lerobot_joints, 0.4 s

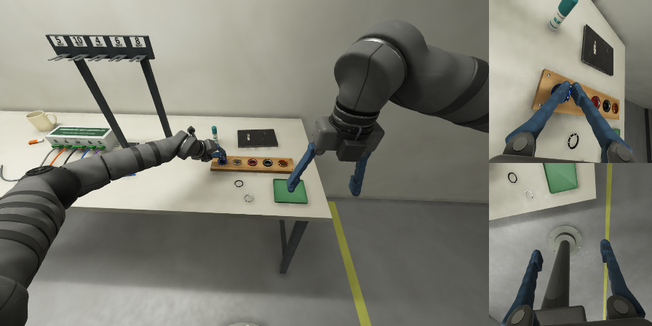R joints 99 43 -76 124 -119 129 -142, 388 -149 1100, 0 0 -100, 0 -100 0, 124. L joints 69 37 -86 77 -129 37 -123, 753 153 861, 63 -37 -68, 7 -85 53, 3. Camera 102 6 1431, 72 5 -69, 7 -100 0
{"right_j1.pos": 98.6, "right_j2.pos": 42.7, "right_j3.pos": -75.8, "right_j4.pos": 124.1, "right_j5.pos": -119.3, "right_j6.pos": 128.8, "right_j7.pos": -142.0, "right_grip.pos": 100, "left_j1.pos": 69.4, "left_j2.pos": 36.9, "left_j3.pos": -86.3, "left_j4.pos": 77.1, "left_j5.pos": -128.7, "left_j6.pos": 37.3, "left_j7.pos": -123.4, "left_grip.pos": 2}

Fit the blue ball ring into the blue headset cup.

{"right_j1.pos": 98.6, "right_j2.pos": 42.7, "right_j3.pos": -75.8, "right_j4.pos": 124.1, "right_j5.pos": -119.3, "right_j6.pos": 128.8, "right_j7.pos": -142.0, "right_grip.pos": 100, "left_j1.pos": 68.3, "left_j2.pos": 36.1, "left_j3.pos": -86.2, "left_j4.pos": 76.1, "left_j5.pos": -129.7, "left_j6.pos": 36.1, "left_j7.pos": -122.7, "left_grip.pos": 11}
